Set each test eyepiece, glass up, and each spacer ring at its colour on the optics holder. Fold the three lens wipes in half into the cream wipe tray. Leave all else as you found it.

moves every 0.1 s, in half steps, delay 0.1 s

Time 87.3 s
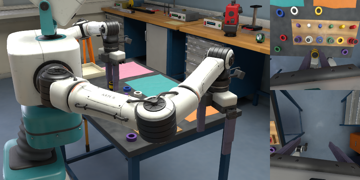C523 R559630458500600500535500406128e512580402 L478630565499600501567501426031e440576627

L561500441e572496456
L563498440
L561498442
L561500442
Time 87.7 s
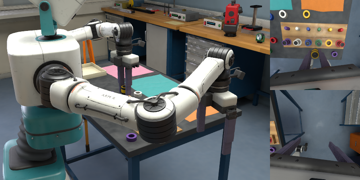C523 R559630458500600500535500406128e512580402 L492630552499600501567501426031e456575616

L561504442
L556518446
L547534456
L527548474
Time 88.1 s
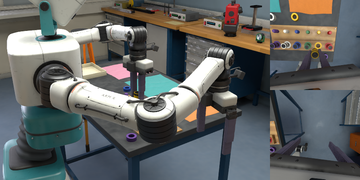C523 R559630458500600500535500406128e512580402 L504634540499600501567501426031e467576604

L511554490
L502546499
L500532500
L498516501
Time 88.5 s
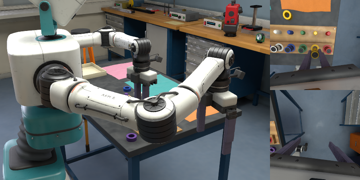C523 R559630458500600500535500406128e512580402 L506644539500600500567500426031e468582604

hold
hold
hold
L500502500
L500504500
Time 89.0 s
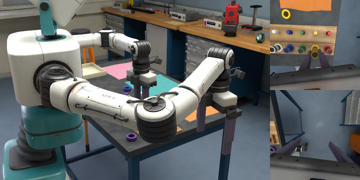C523 R559630458500600500535500406128e512580402 L505644539500600500567500426031e467582604

L500506500
L500508500
L500508500
L500506500
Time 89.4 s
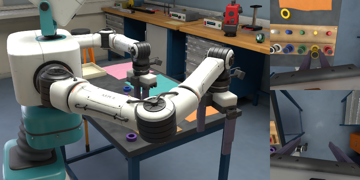C523 R559630458500600500535500406128e512580402 L505646539500600500567500426031e467583604

L500508500
L500510500
L500510500
L502508499
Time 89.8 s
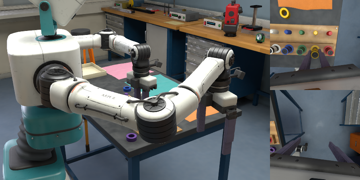C523 R559630458500600500535500406128e512580402 L505648539500600500567500426031e467583604

L500508500
L500510500
L500510500
L500508500
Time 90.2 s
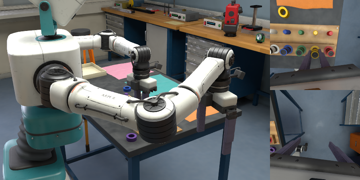C523 R559630458500600500535500406128e512580402 L506650539500600500567500426031e467585604

L500508500
L500510500
L500510500
L500510500
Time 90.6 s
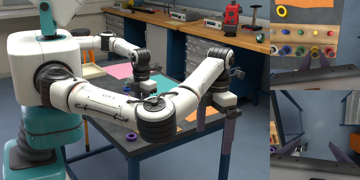C523 R559630458500600500535500406128e512580402 L506652539500600500567500426031e467586604

L500510500
L500510500
L500508500
L500508500
